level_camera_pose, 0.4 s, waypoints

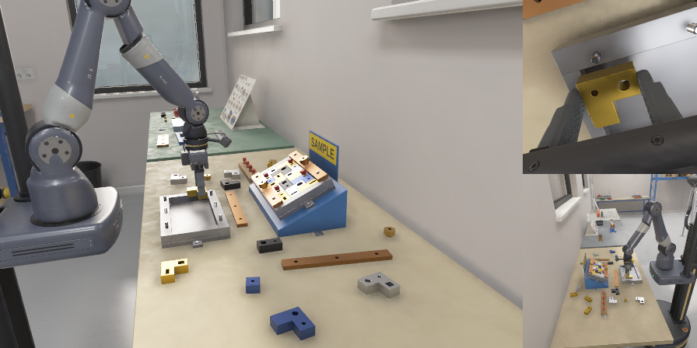R -190 396 1059, 0 100 1, 25 1 -97, 55. Base. Camera 457, -1 32 95, 100 3 0
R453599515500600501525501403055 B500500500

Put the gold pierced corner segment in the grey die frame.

R453599514500600501525501403045
